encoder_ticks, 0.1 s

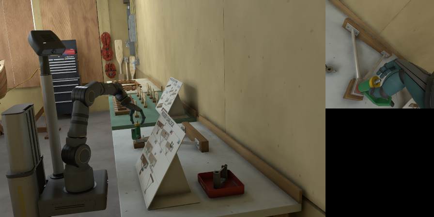R joints -49 12 13 88 -40 80 90, 356 318 143, -1 -2 -100, 93 -36 -1, 37, tips 13 15 105, 18 64 105, 3 65 105. Torso joints 440. Base. Camera 288 -1410 587, 12 97 -21, 99 -13 -6
1489,2183,2199,3050,1594,2953,3074,37,13,15,105,18,64,105,3,65,105,440,0,0,2048

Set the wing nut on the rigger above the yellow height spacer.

1487,2190,2201,2976,1598,3006,3032,34,13,19,104,18,62,105,3,64,105,440,0,0,2048
